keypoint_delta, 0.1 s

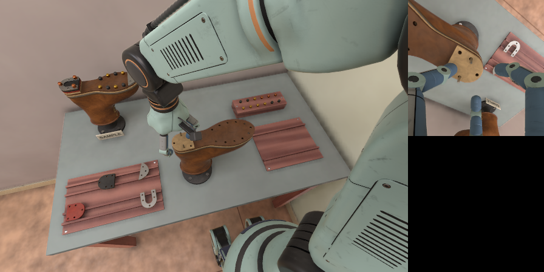R -81 467 265, 0 100 -1, -96 0 -28, 63, tips 0 -39 147, 34 20 147, -34 20 146. Base. Head -14 60. Camera 747, 0 86 50, 100 0 0

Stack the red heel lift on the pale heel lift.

R460494485501500510499500490t500500500i501500500m499500500 B500500500
